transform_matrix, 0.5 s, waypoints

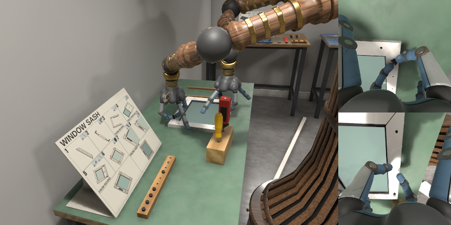R 460 -68 50, 0 0 -100, -64 77 0, 24, tips 0 -22 179, 146 0 158, 0 22 179, -146 0 157. L 720 36 26, 0 0 -100, 75 66 0, 15, tips 0 17 163, 137 0 166, 0 -17 163, -137 0 165. Base. Camera 442 1147 653, 23 -86 -46, -97 -23 -6
right matrix: -0.766 -0.643 -0.003 0.460 -0.643 0.766 0.001 -0.068 0.001 0.002 -1.000 0.050; gripper: 0.024; thumb: 0.000 -0.022 0.179; index: 0.146 0.000 0.158; middle: 0.000 0.022 0.179; ring: -0.146 0.000 0.157
left matrix: -0.660 0.752 0.001 0.720 0.752 0.660 -0.004 0.036 -0.003 -0.002 -1.000 0.026; gripper: 0.015; thumb: 0.000 0.017 0.163; index: 0.137 0.000 0.166; middle: 0.000 -0.017 0.163; ring: -0.137 0.000 0.165
base: 0.000 0.000 0.000

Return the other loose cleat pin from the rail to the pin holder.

right matrix: -0.766 -0.643 -0.003 0.460 -0.643 0.766 0.001 -0.068 0.002 0.002 -1.000 0.050; index: 0.145 0.000 0.157
left matrix: -0.660 0.752 0.001 0.720 0.752 0.660 -0.004 0.035 -0.003 -0.002 -1.000 0.024; thumb: 0.000 0.018 0.163; index: 0.146 0.000 0.157; middle: 0.000 -0.018 0.163; ring: -0.147 0.000 0.156
